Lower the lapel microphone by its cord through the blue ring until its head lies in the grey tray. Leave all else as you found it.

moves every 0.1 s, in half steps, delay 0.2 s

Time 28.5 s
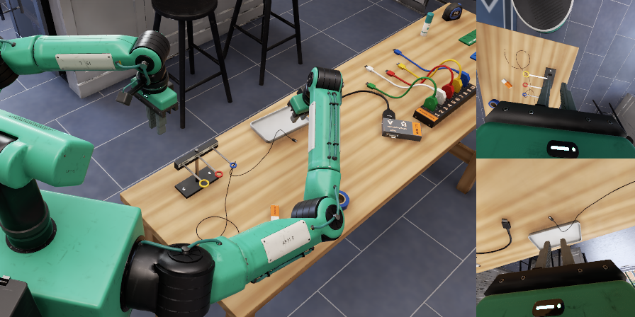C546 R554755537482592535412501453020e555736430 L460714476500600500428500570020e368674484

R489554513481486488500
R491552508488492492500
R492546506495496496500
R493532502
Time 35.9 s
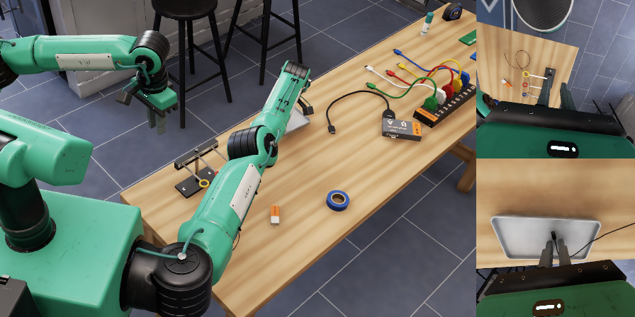C546 R541778556485598513435500424024e517712461 L460714476500600500428500570020e368674484

hold
hold
R497492491
R499480491
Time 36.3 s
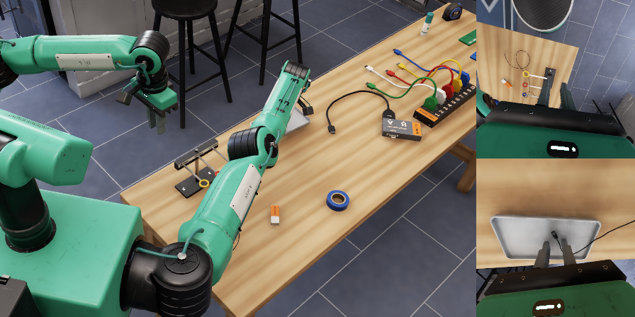C546 R541778556485598513435500424024e517712461 L460714476500600500428500570020e368674484

R501464492e516514488
R504446487
R509438480
R505436470
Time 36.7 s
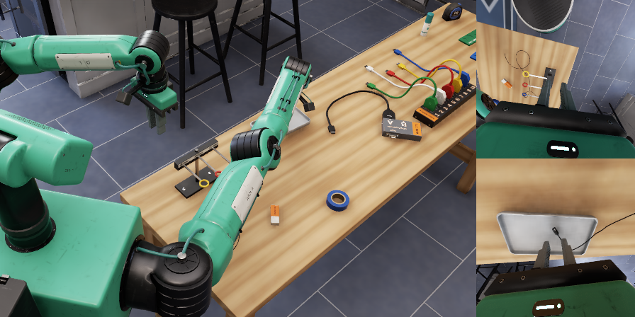C546 R542771555485598513435500424024e521716459 L460714476500600500428500570020e368674484

R503440459
R502446448
R502452442
R500458441e543530465
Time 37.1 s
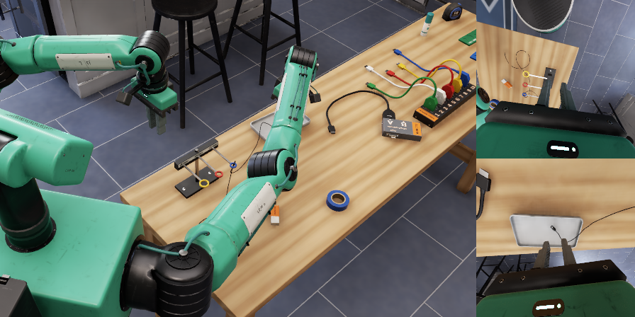C546 R544759548485598513435500424024e532726452 L460714476500600500428500570020e368674484

R500462448
R499472464
R497482478
hold
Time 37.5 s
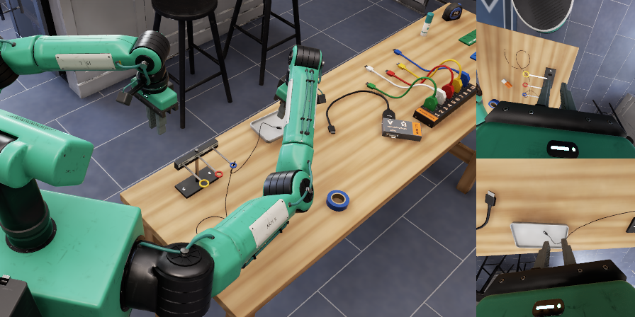C546 R544751538485598513435500424024e540732445 L460714476500600500428500570020e368674484

hold
hold
hold
hold
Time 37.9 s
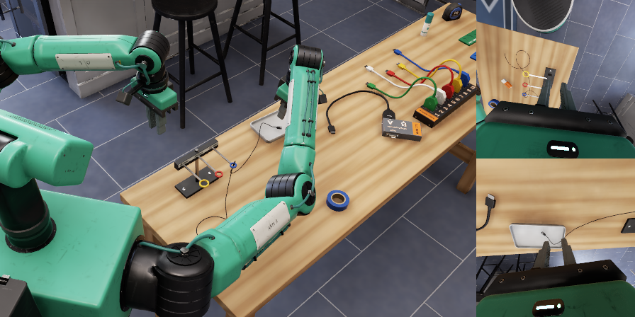C546 R544751537485598513435500424024e540732445 L460714476500600500428500570020e368674484

hold
hold
hold
hold
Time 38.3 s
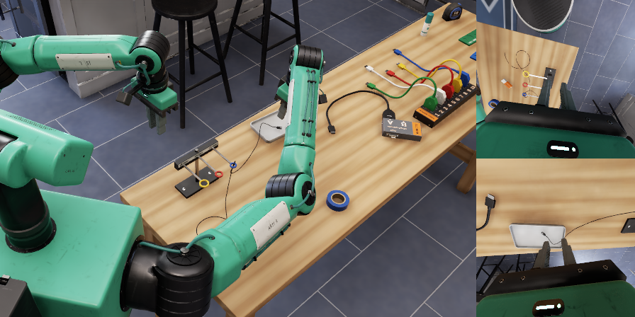C546 R544751537485598513435500424024e540732445 L460714476500600500428500570020e368674484

hold
hold
hold
hold
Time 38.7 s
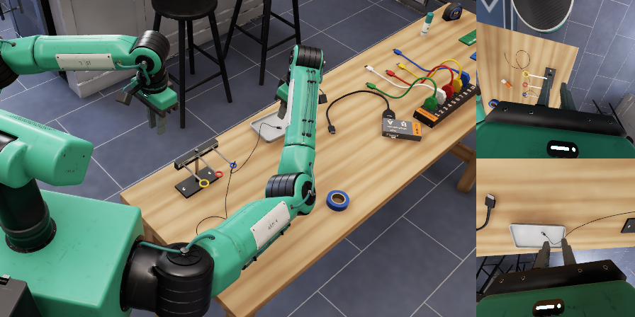C546 R544751537485598513435500424024e540732445 L460714476500600500428500570020e368674484

hold
hold
hold
hold
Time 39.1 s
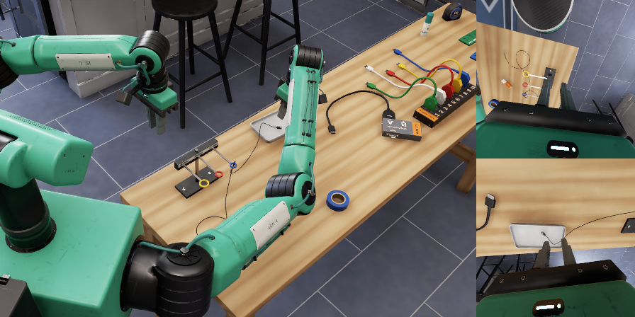C546 R544751537485598513435500424024e540732445 L460714476500600500428500570020e368674484

done
